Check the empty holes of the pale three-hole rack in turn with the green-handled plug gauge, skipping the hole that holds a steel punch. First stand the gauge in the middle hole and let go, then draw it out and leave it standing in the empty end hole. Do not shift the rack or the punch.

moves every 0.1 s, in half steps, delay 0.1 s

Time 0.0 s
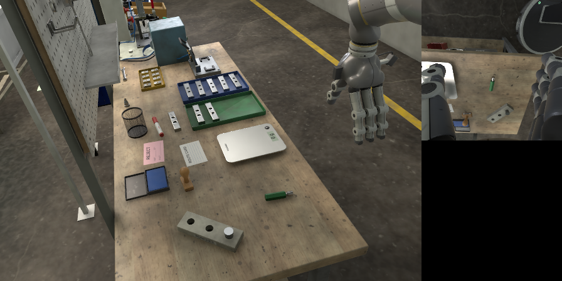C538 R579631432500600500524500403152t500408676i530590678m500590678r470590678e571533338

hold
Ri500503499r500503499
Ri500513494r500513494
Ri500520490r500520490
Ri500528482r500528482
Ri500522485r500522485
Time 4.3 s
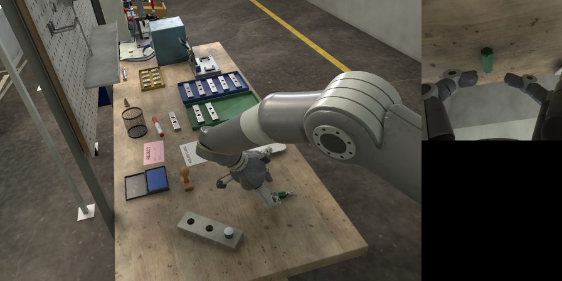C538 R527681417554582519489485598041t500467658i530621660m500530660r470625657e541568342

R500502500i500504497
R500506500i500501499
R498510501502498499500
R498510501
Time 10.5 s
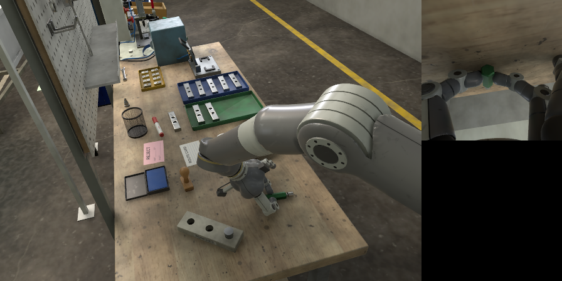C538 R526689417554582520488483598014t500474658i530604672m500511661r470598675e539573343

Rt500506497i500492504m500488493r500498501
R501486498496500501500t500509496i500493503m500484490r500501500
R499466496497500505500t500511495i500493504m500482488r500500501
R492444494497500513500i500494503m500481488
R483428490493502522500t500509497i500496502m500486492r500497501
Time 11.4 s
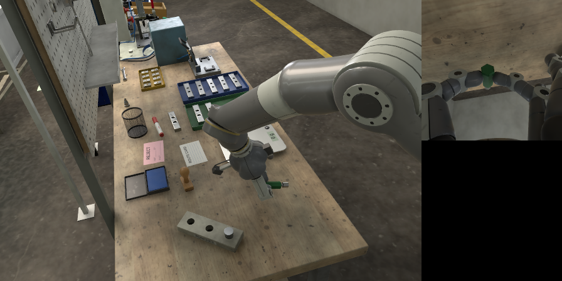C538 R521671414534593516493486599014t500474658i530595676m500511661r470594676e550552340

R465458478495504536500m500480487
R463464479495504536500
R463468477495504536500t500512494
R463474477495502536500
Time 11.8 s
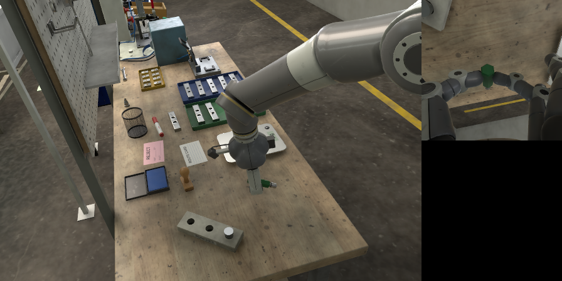C538 R512662409508599512499488599013t500474659i530595676m500511661r470594676e562540339

R463478477495502536500
R463480477495504536500
R463484477497504536500
R463486477497502536500e554484517
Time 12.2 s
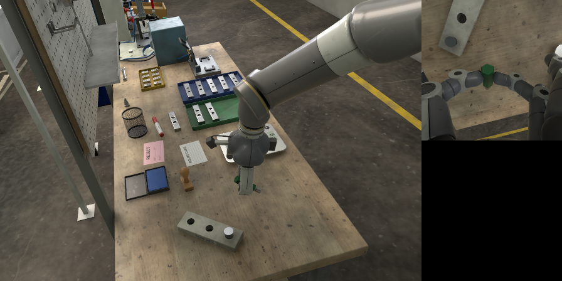C538 R503657404482598509504492600013t500474659i530595676m500511661r470594676e572533339

R463490477497502538500
R463494479497504538500
R463500477497504538500
R463504477499502537500
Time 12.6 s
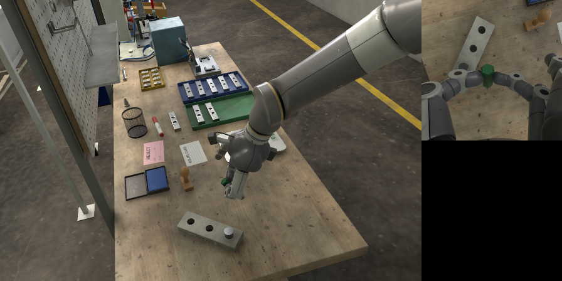C538 R494654399457590508508495600013t500474659i530595676m500511661r470594676e583531343

R465508478499502537500
R467512477499502535500
R470516481498502533500
R474518486500502531500
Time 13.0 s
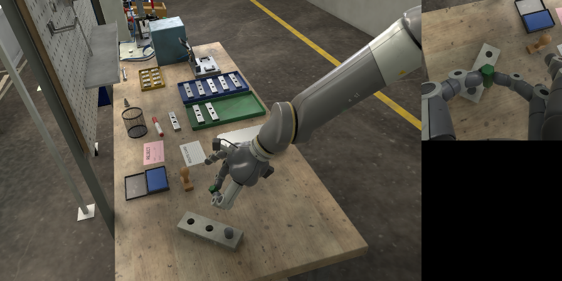C538 R486656394435576509511497599013t500474659i530595676m500511661r470594676e598538357

R479518489499502529500
R485518491500502523500
R491516496500502515500
R493518496501502512500e519552526
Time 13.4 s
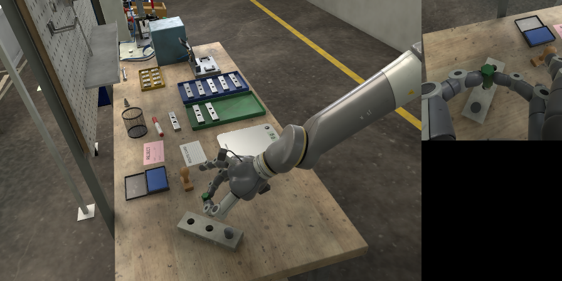C538 R481659391422562511513499599013t500474659i530595676m500511661r470594676e614558374

R493520496501500510500e509538518
R494522493498500507500e504536515
R497522497499500504500e505528513
Re502516508
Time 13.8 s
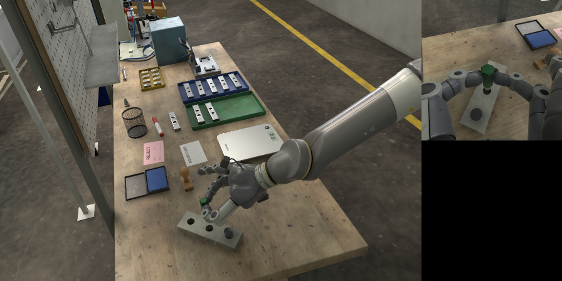C538 R479663390418556511514500599013t500474659i530595676m500511661r470594676e616567378

hold
hold
hold
R500504500
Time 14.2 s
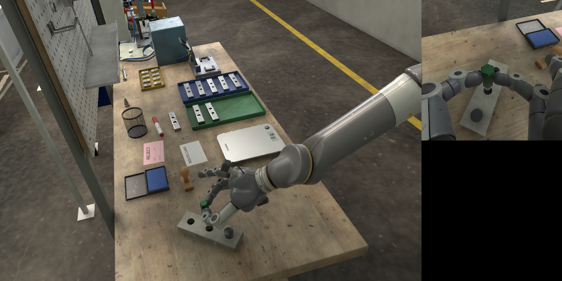C538 R479665390418555511513500599013t500474659i530595676m500511661r470594676e617569379

R500508500
R502510499501500502500
R502510499
R504510499499500502500e503512503
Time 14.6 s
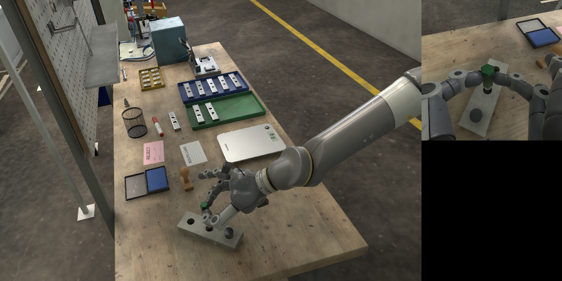C538 R479667390417555511513500599013t500474659i530595676m500511661r470594676e617571380

R502510499499502504500e501508502
R502510499
R502508499501500502500
R502510499
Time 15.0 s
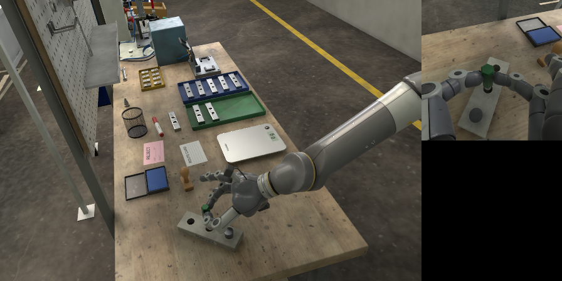C538 R480669390416553512514500599013t500474659i530595676m500511661r470594676e617574380

R502510499
R500510500
R500510500
R500510500
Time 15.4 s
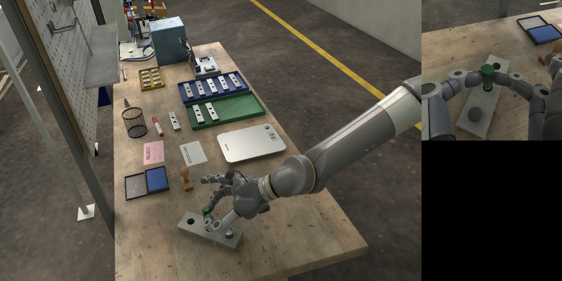C538 R480671390416553512514500599013t500474659i530595676m500511661r470594676e618576381

R500510500
R500510500
R502510499
R502510499
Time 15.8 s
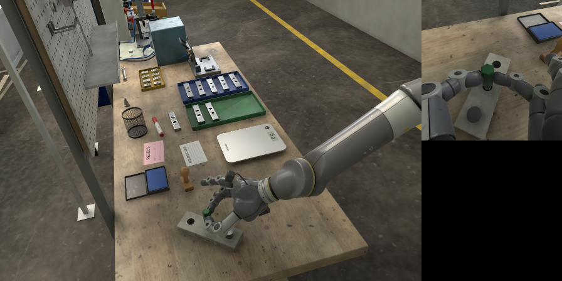C538 R480674390416553512514500599013t500474659i530595676m500511661r470594676e618578382

R500510500
R499508498
R499504498
R500504500
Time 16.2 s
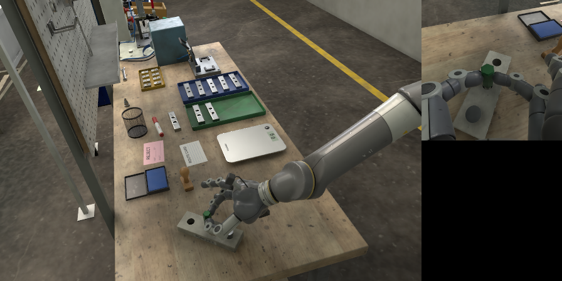C538 R480675390416553512514500599013t500474659i530595676m500511661r470594676e618580383

R500506500
R500500500
hold
hold
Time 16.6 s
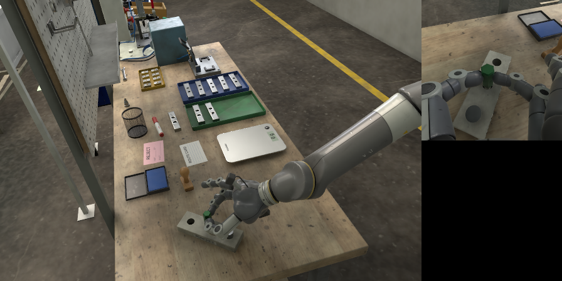C538 R480675390416553512514500599013t500475658i530595676m500511661r470594676e618580383

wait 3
Rt500509496m500484490
Rt500504499m500494497
Rt500499500m500501500
Rt500498500m500502500
Rt500496500m500504500
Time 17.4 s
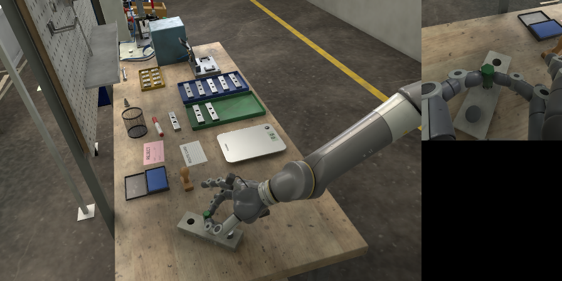C538 R480675390416553512514500599014t500474659i530595676m500511662r470594676e618580383

Rt500494500i500506497m500509500r500506498
Rt500488501i500516491m500518499r500515492
Rt500487505i500520489m500520499r500517491
Rt500492503i500520488r500516490
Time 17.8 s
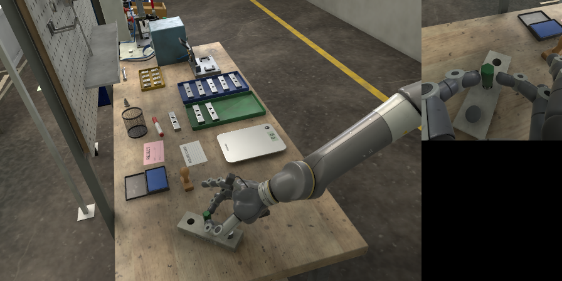C538 R480675390416553512514500599028t500469659i530600674m500520661r470600674e618580383

Rt500498498i500515489r500515489
Ri500510492r500513490
Rt500502497
Ri500504497r500505496
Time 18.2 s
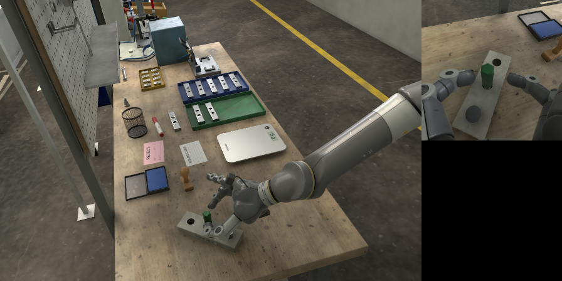C538 R480675390416553512514500599049t500462659i530621660m500534661r470619661e618580383

hold
Rr500501499
Rt500503500m500497500
R496500499t500504500m500495499
R491500496t500504500
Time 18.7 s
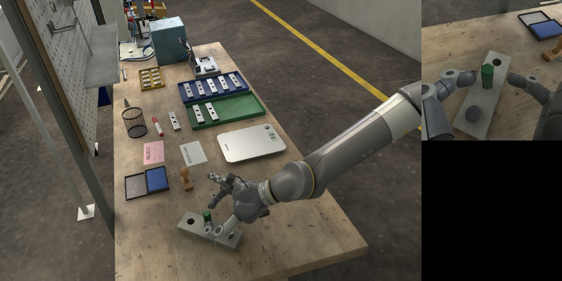C538 R480675390416553512514500599046t500464658i530623659m500534661r470624657e618580383

R489500497m500495500
R491500498t500506500m500495500
Rm500495500
Rt500505500m500495500
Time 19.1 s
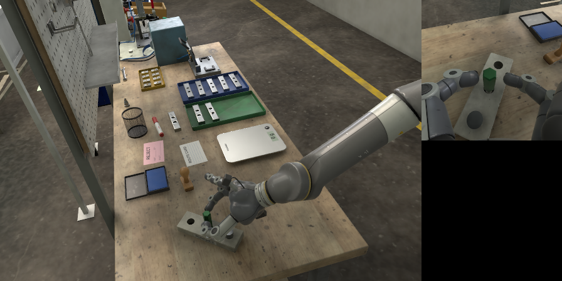C538 R478676390416553512514500599036t500469658i530623659m500528660r470624657e615580383

Rt500503500m500495500
Rt500503500m500495500
Rt500503500m500495500
Rt500503500m500495500
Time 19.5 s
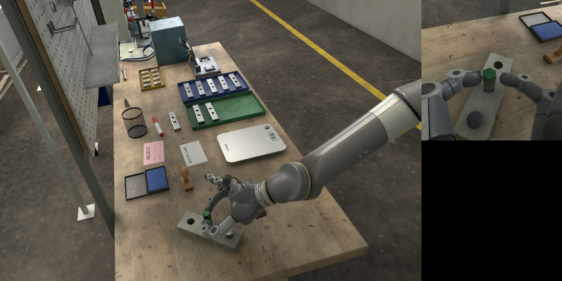C538 R478676390416553512514500599026t500473658i530623659m500522660r470624657e615580383

Rt500504500m500495500
Rt500504500m500495500
Rt500500499m500499500
Rt500502498i500501499m500496498r500499501
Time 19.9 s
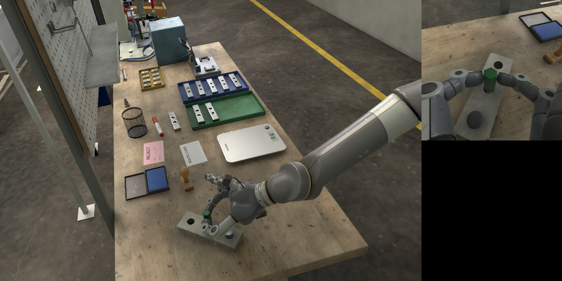C538 R478676390416553512514500599019t500476659i530623659m500518661r470624657e615580383

Rt500504497i500497502m500491495r500493506
Rt500507496i500493506m500488493
Ri500491507m500489494r500492506
Rt500508497i500493505m500489495r500492506
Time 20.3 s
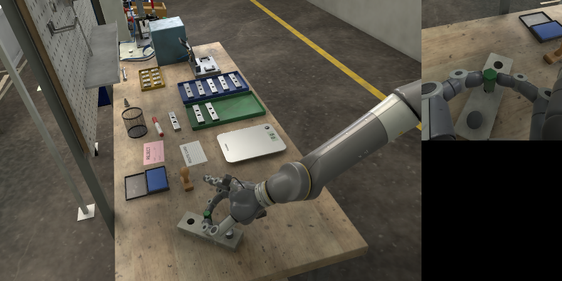C538 R478676390416553512514500599017t500476657i530616664m500516659r470619662e615580383

Ri500494504r500492506
Ri500493504r500492505
R500498500i500493505r500492505
R500492500i500493504r500492505
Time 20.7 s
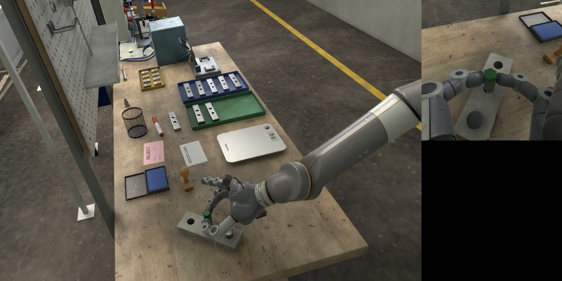C538 R478676390416553512514500599016t500477658i530608670m500516659r470609669e615580383

R500484500i500494503r500492505
R498474501i500499500r500492505
R496468501i500497501r500493503
R487468505501500502500i500495502r500496502
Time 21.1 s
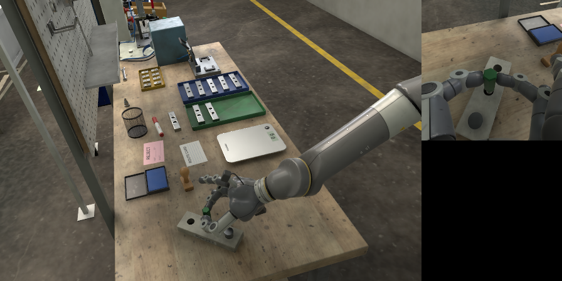C538 R477671390416553512514500599016t500477658i530603673m500516659r470600674e615577382

R474474513
R467482517501498504500i500495502r500497501
R463490516503498503500
R467496515
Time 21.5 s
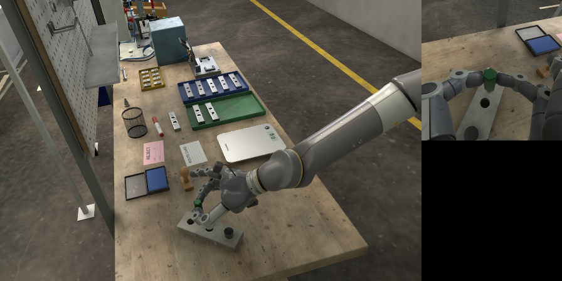C538 R471667393415551511513500599016t500477658i530597675m500516659r470596676e613576381

R471500514502500501500
R476504512501500504500
R482508511
R487508505
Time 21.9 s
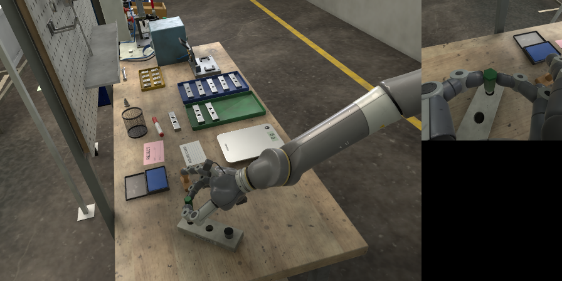C538 R465667396414550512513499599016t500477658i530596676m500516659r470594676e608579382

R492508500
R498506501
hold
hold
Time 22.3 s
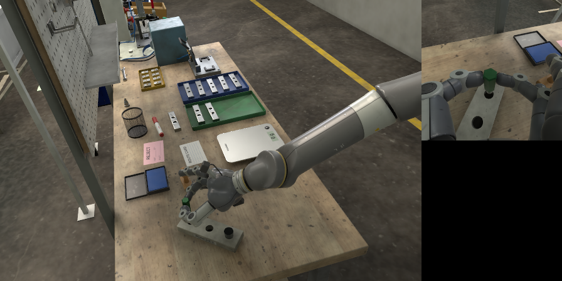C538 R464669396414549512513499599016t500477658i530596676m500516659r470594676e607581383

R500498500
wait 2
R502500499
R501504498499500496500
R501508498497502495500
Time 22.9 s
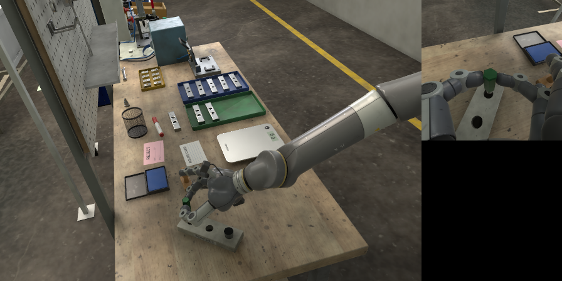C538 R464669396414550512513499599016t500477658i530596676m500516659r470594676e607581383

R501510498497502497500
R502512499497502497500
R502510499
R499508498
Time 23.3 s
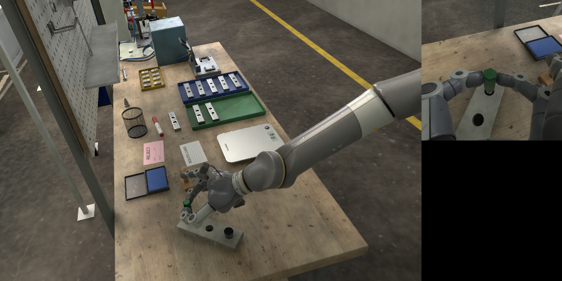C538 R464671396416552512514501599016t500477658i530596676m500516659r470594676e605580382

R499510498
R500510500
R502510499
R502510499
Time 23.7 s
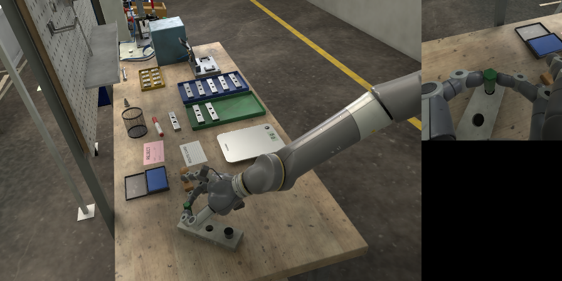C538 R464673396416553512514501599016t500477658i530596676m500516659r470594676e604581383

R500510500
R500508500
R500506500
R502504499
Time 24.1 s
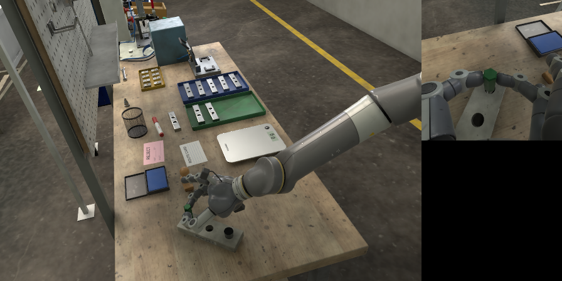C538 R464676396416553512514501599016t500477658i530596676m500516659r470594676e604583383

R500504500
R500506500
hold
R500500500
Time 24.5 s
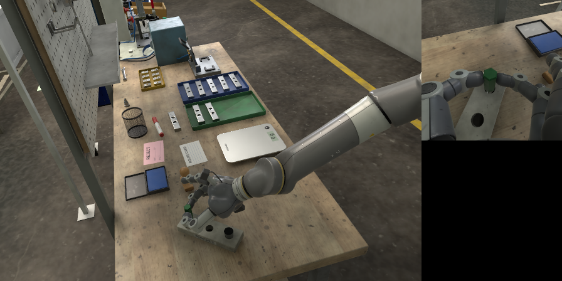C538 R464676396416552512514501599016t500477658i530596676m500516659r470594676e604584383

hold
hold
hold
hold
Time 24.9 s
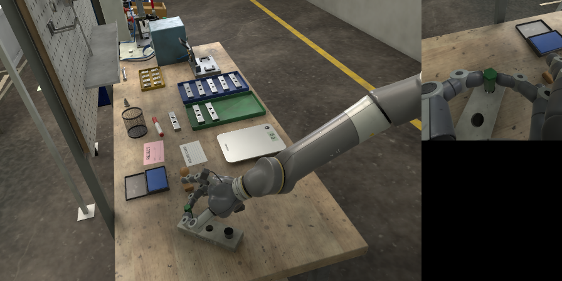C538 R464676396416553512514501599016t500477658i530596676m500516659r470594676e604583383

hold
Rt500506497i500499501m500492497
Rt500502499i500499500m500497499
Rt500499500i500501500m500501500
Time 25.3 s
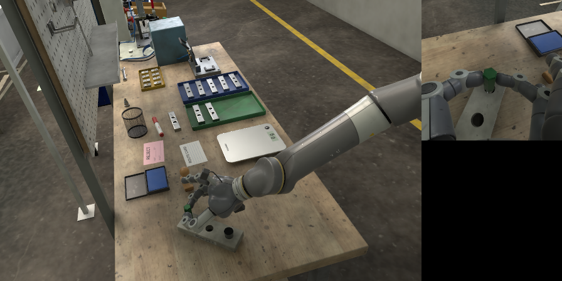C538 R464676396416553512514501599016t500477658i530596676m500515659r470594676e604583383

Rt500498500i500501500m500502500
Rt500496500m500503500
Rt500495500m500504500
Rt500488500i500513492m500514500r500514493
Rt500489502i500517490m500516501r500520489
